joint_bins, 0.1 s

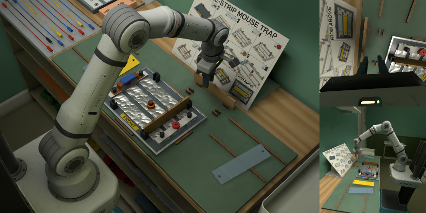R joints 1 32 94 0 55 72, 626 -13 117, -1 0 -100, -96 -29 1, 26. Torso joints 486. Base. Camera -121 -663 1181, 39 49 -78, 77 -63 -1

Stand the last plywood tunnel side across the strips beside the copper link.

128 133 121 127 130 143 61 128 128 128 128
